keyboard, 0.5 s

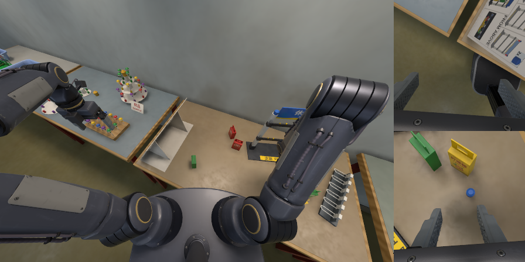R 451 676 191, 32 89 -31, -68 -1 -74, 48. L -410 429 327, 0 100 0, 100 0 0, 110. Base. Head 0 54. Camera 831, 0 81 58, 100 0 0

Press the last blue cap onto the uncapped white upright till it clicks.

R> d4 f70 s22 k1 e27 l1
